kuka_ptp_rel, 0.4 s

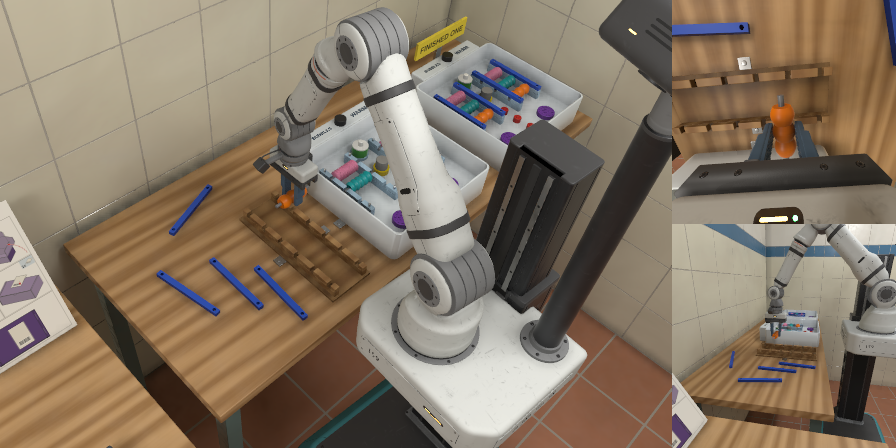R joints 95 38 113 0 28 80, 19 -484 103, 0 0 -100, 8 -100 0, 30. Torso joints 553. Base. Camera 712 370 1255, -47 -47 -75, -76 65 7

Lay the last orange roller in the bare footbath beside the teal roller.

PTP_REL {A1 10.97, A2 -4.39, A3 3.48, A4 -0.12, A5 0.90, A6 -10.87}
GRIP(1.0)
